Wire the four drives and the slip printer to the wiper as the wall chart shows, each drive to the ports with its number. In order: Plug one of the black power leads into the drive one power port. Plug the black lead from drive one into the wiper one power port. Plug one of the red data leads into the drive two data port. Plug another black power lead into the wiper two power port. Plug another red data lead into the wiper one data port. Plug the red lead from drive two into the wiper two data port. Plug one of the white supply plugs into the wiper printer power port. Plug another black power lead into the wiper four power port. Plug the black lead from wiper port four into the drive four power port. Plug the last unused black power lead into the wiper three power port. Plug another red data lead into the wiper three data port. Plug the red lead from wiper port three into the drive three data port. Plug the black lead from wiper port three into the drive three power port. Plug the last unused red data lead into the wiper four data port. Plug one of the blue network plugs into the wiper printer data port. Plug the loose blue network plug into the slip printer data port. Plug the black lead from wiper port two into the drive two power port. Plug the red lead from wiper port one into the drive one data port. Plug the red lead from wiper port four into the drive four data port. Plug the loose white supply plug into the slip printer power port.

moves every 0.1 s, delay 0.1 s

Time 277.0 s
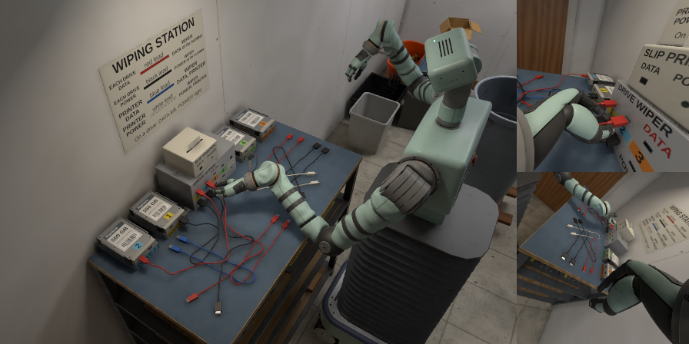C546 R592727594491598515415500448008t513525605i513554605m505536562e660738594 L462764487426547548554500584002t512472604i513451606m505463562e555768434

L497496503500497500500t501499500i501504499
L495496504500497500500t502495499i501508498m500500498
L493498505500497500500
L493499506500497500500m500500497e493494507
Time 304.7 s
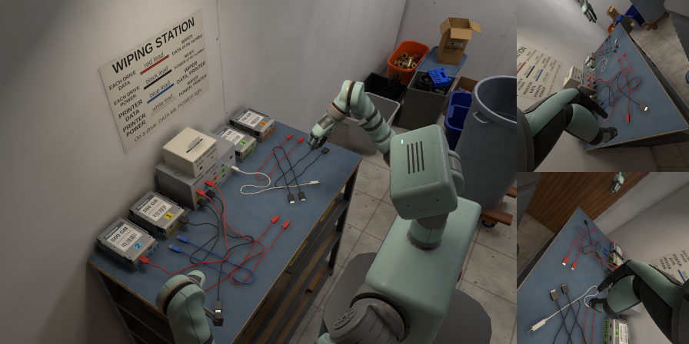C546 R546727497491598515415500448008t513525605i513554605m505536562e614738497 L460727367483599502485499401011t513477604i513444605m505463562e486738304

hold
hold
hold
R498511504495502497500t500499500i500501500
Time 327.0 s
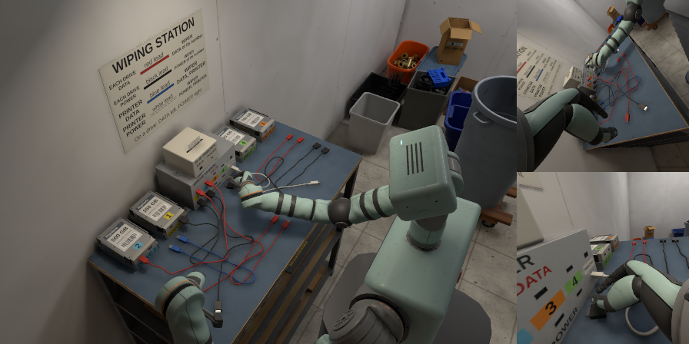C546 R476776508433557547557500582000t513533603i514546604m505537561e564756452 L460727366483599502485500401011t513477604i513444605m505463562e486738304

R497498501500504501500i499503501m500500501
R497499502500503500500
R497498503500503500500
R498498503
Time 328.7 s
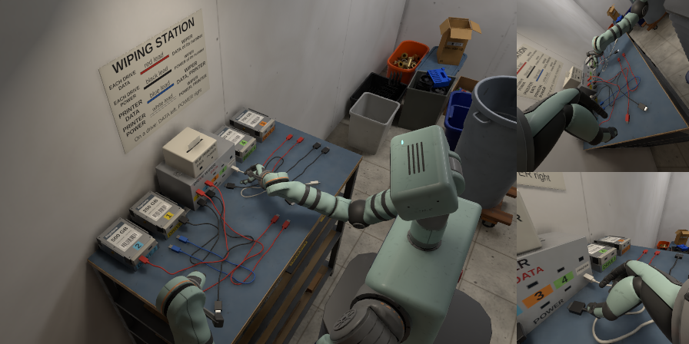C546 R488771503428567519525500597020t513517604i513563605m505537562e584766460 L460727366483599502485500401011t513477604i513444605m505463562e487738304

hold
hold
R493502502
R483505504500499500500
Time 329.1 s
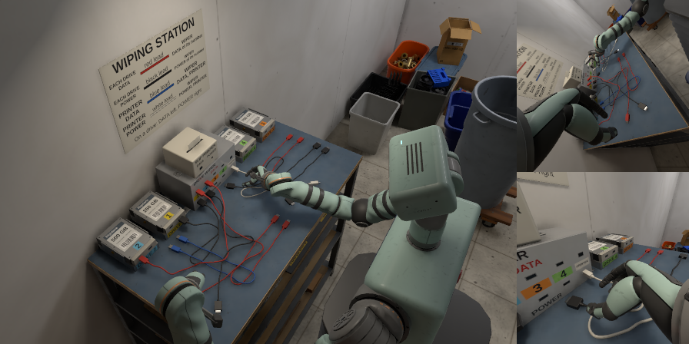C546 R488772503428567517524500597020t513516604i513563605m505537562e583765460 L460727366483599502485500401011t513477604i513444605m505463562e487738304

R478507505
R477509506500499500500
R481513505
R488516503
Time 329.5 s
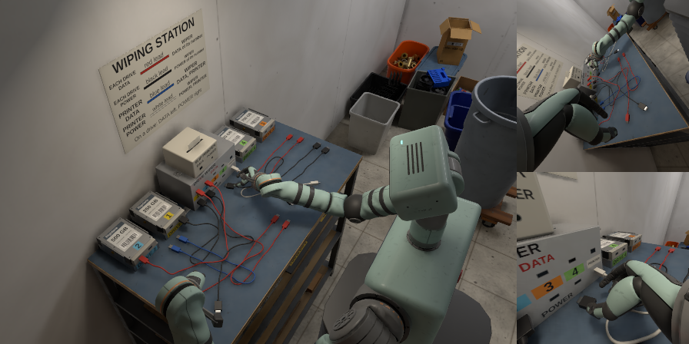C546 R478776505428567516522500597020t513516604i513563605m505537562e576760461 L460727366483599502485500401011t513477604i513444605m505463562e487738304

R495514501e495495504
R500511500
R501506500
hold
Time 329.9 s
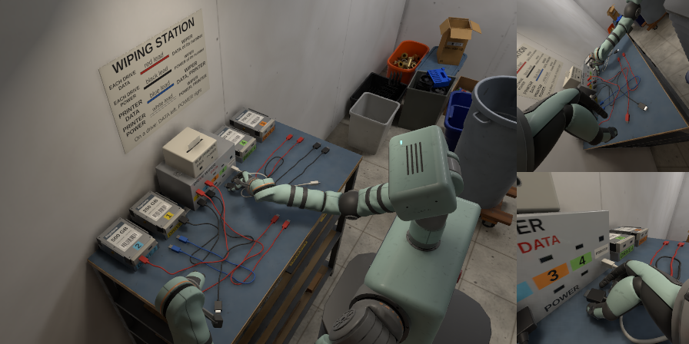C546 R475782506427567517522500598020t513516604i513563605m505537562e575759462 L460727366483599502485500401011t513477604i513444605m505463562e486738304

hold
Ri499500500
R501499501t498499500
Rt499502500i500498500
Rt499508500i500493500
Rt500503500i500496500
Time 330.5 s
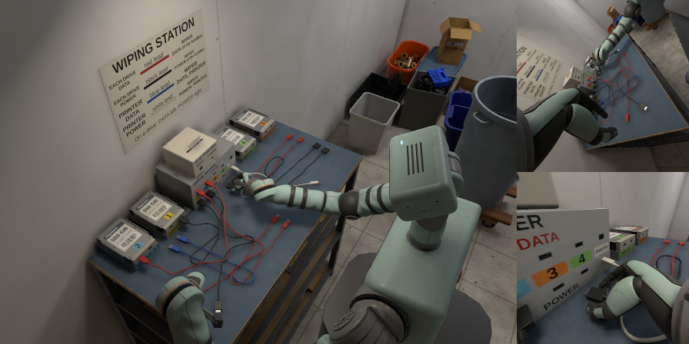C546 R475782506427567516522500598020t513517604i513562605m505537562e575759462 L460727366483599502485500401011t513477604i513444605m505463562e486738304

Rt500511498i501489498m500500498
Rt501519495i502482495m500500497
Rt501521493i502480493
Rt501515496i502486496m500500497
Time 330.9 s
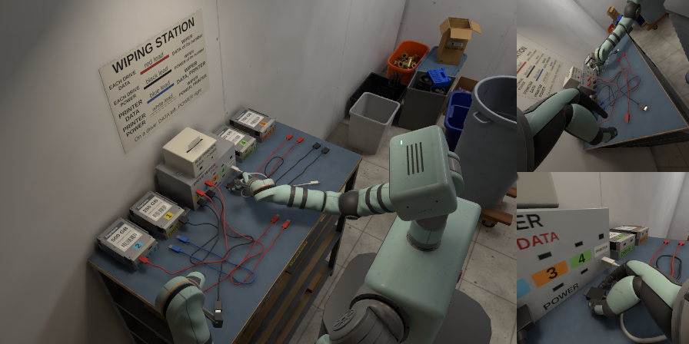C546 R475783506428567516522500598008t514524603i513554604m505537560e575759462 L460727366483599502485500401011t513477604i513444605m505463562e486738304

Rt500508498i501492498m500500497
Rt500506499i501494499
Rm500500497
hold
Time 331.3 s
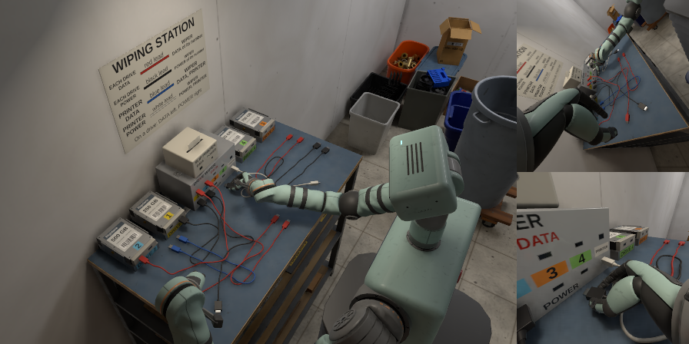C546 R475782506428567516522500598009t514524604i513555605m505537557e575759462 L460727366483599502485500401011t513477604i513444605m505463562e486738304

R501497500m500500498
R501488500m500500498
R501476500500501500500t500508498i501492498
R502469499501510501500
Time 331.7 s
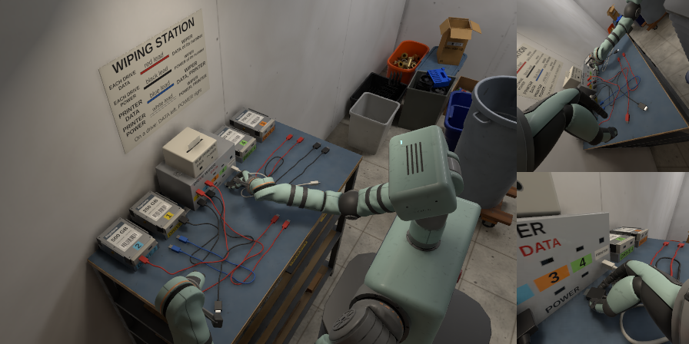C546 R475778506428567517523500597009t513524604i513555605m505537554e574759462 L460727366483599502485500401011t513477604i513444605m505463562e486738304

R503470498501519501500m500501499
R504483498502522501500t501511497i502489497m500501499
R503498499502521501500t501513496i502487496
R500510502502513501500t501515495i502485495
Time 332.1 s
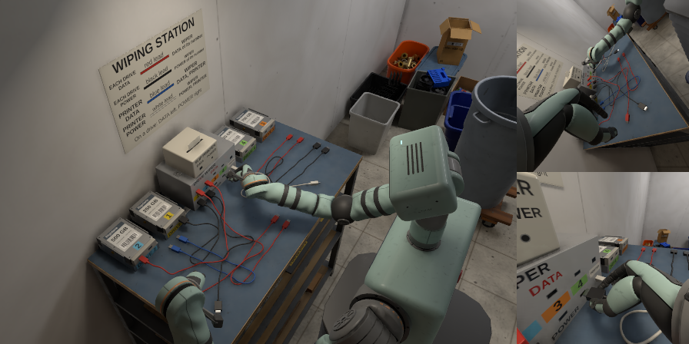C546 R476771506435565540552499586009t513525604i513554605m505538553e565756454 L460727366483599502485500401011t513477604i513444605m505463562e486738304

R497515504501505500500t501517495i502484495
R499510504t501510497i501490497
R501502502t502512497i502488497
Rt502510498i502489497
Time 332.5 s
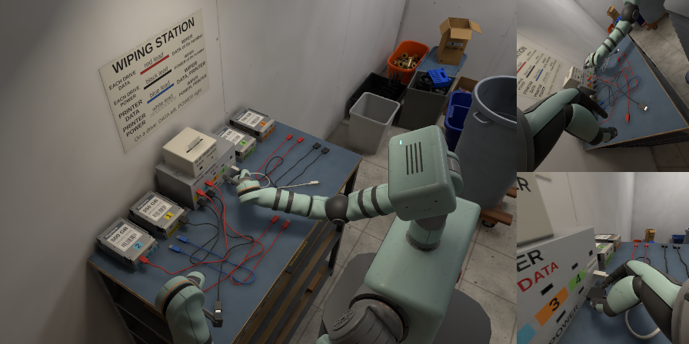C546 R475775508437565542554498584008t513525604i513554605m505538553e563754453 L460727366483599502485500401011t513477604i513444605m505463562e486738304

Rt501508498i501492497
hold
R499498502499497500500i501492498e501498507
R498498504499494501500e503498511
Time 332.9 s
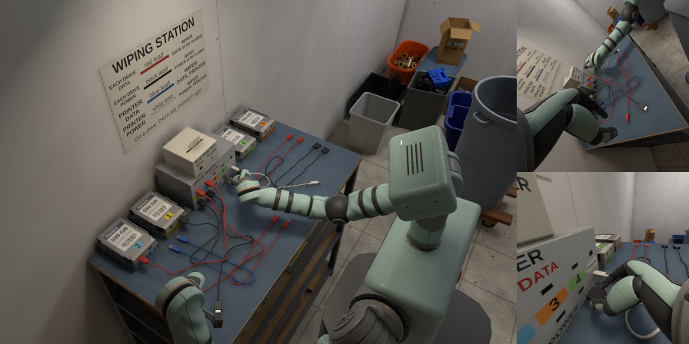C546 R475775508436565540552498585009t513525604i513555605m505538553e563754454 L460727366483599502485500401011t513477604i513444605m505463562e486738304

R498498505499495501500
R498498504500497500500
R499498502500499500500
R501498502500502500500
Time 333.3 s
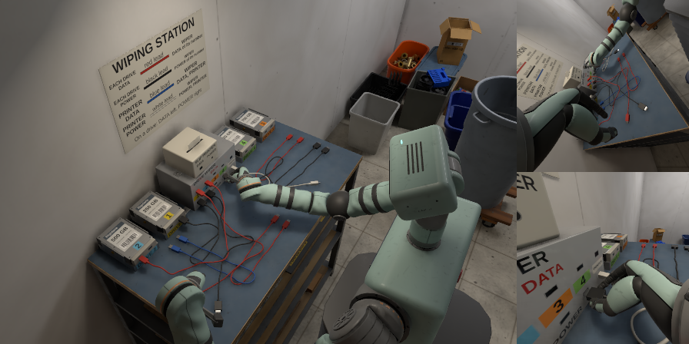C546 R473775509434565537548499588009t513525604i513555605m505538553e564753457 L460727366483599502485500401011t513477604i513444605m505463562e487738304

R501499502500504500500
R501500502500506500500
R500499501500508500500i501490497
R499498500500509500500t503511497i501488496
